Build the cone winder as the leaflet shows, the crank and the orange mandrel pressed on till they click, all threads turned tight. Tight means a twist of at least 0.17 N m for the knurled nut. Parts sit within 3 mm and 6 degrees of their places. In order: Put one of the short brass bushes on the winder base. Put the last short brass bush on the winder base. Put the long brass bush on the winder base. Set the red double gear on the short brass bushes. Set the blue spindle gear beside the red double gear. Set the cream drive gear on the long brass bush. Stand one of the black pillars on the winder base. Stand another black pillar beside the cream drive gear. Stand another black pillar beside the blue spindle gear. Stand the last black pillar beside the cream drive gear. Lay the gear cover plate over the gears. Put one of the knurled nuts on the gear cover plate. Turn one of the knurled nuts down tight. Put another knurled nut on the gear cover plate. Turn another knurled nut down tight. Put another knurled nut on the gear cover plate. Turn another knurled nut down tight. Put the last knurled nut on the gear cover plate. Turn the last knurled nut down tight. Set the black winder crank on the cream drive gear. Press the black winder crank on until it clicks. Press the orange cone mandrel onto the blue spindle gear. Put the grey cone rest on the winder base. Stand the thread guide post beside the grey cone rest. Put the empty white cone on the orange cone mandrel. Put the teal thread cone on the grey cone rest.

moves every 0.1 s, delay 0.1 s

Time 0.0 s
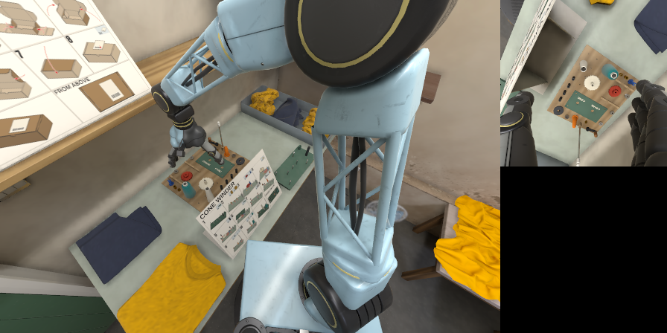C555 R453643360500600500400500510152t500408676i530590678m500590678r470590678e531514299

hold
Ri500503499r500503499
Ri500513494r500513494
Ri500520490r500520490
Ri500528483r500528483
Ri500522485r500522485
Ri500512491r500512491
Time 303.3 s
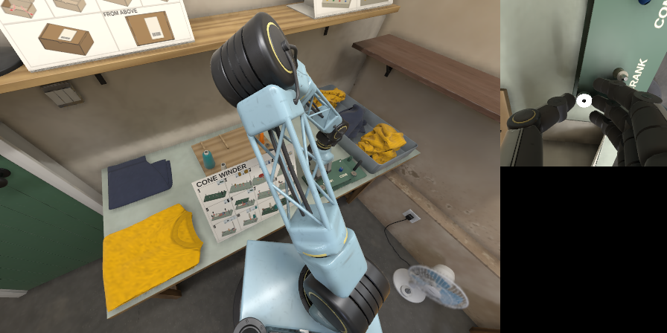C555 R579685374498600498556499417024t500476676i530522678m500523679r470521678e506541328

R500501500500498500500t500501499i500501500m500498499r500499500
Rt500510496i500496499m500493498r500495498
Rt500519492i500491497m500487496r500491496
R500500501500507501500t500528487i500486495m500482494r500486495
R501500501500517500500t500524488i500490496m500483494r500491496
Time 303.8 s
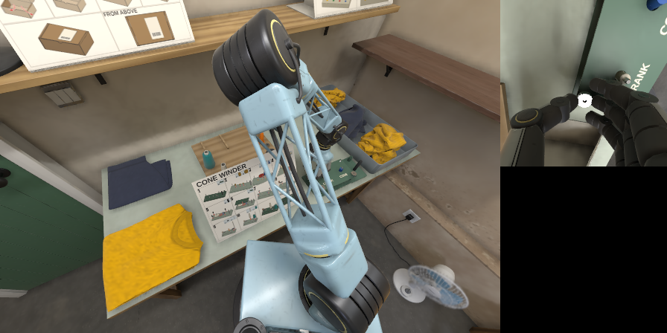C555 R579685374498600498559499419019t500481675i530515676m500522678r470513676e507540327

R502501501499525500500t500523488i500494497m500481493r500494497
R503501501499527500500t500523488i500497499m500478492e487515508
R504501501499528500500t500524489i500497500m500476492r500497500
R504501500499528499500t500522490i500497500
R503502498499521500500t500518492m500473490r500498500
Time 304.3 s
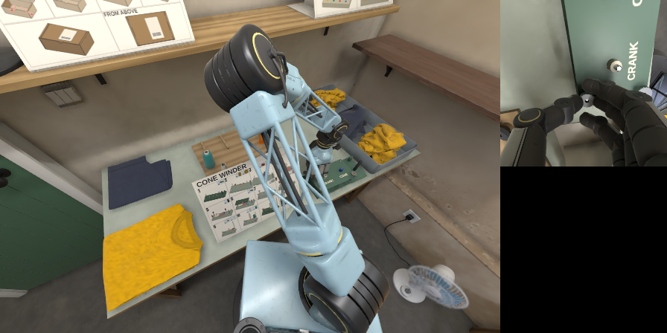C555 R579685375497600498519498402010t500491670i530506673m500525679r470504672e502545330

R501504499t500515493i500498499m500478492r500498499
Rt500513494i500499500m500479493r500499500
Rt500511495i500501501m500480494r500501501
Rt500509496i500502501m500481494r500502501
Rt500506498i500504502m500483495r500504502
Rt500495502i500511503m500490496r500511503
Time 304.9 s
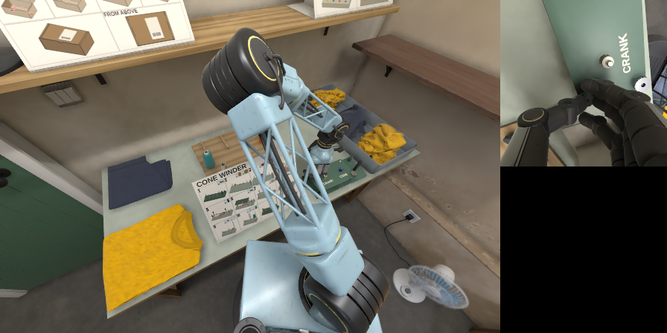C555 R579685375496600498507498400007t500493670i530505673m500524679r470504673e501547330

Rt500483505i500517504m500498498r500518504
Rt500480506i500516504m500501499r500518504
Rt500478506
Rt500476507i500505501m500502500
Rt500475507m500501500
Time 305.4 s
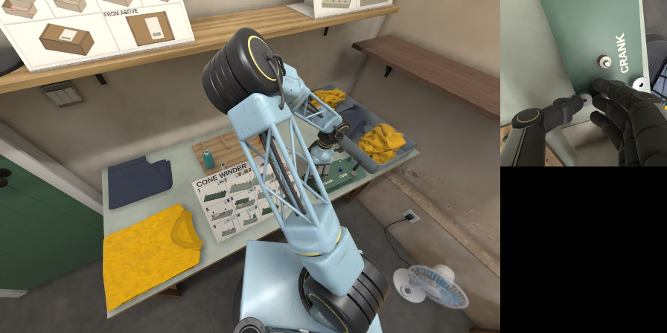C555 R579685375496600498506498400019t500482673i530523678m500524678r470523678e501547330

Rt500491503
R499500499499497500500t500502500
R499499498498491500500t500506499i500502501
R499499498498487500500t500506499
R500499499497486500500
